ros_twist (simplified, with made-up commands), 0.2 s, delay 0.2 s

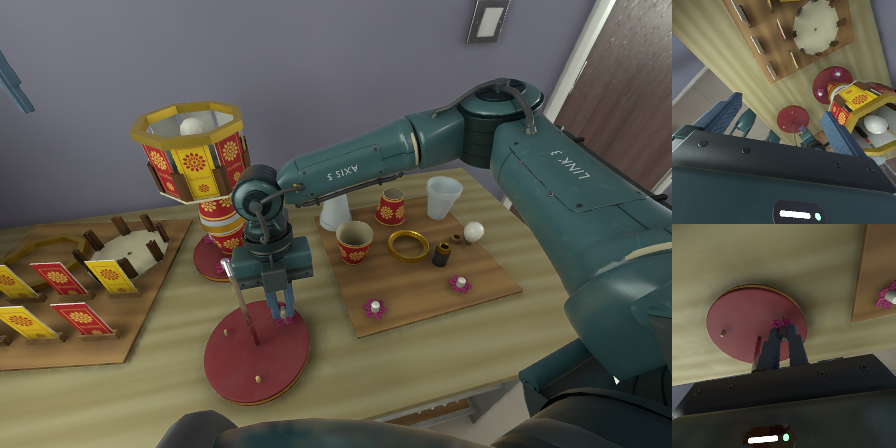R 383 -58 63, -20 3 -98, -18 -98 0, 13. L 523 211 373, 0 0 -100, 50 -86 0, 110. Base. Head -24 41. Camera 106 -34 481, 69 -30 -66, -40 -92 0

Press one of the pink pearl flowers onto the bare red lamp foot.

right_twist: {linear: {x: 0.006, y: -0.005, z: -0.042}, angular: {x: 0.00, y: 0.00, z: 0.00}}
right_gripper: {position: 0.012}
left_twist: {linear: {x: 0.000, y: 0.000, z: 0.000}, angular: {x: 0.00, y: 0.00, z: 0.00}}
left_gripper: {position: 0.110}
cmd_vel: {linear: {x: 0.000, y: 0.000}, angular: {z: 0.00}}
head: {pan: 0.00, tilt: 0.00}
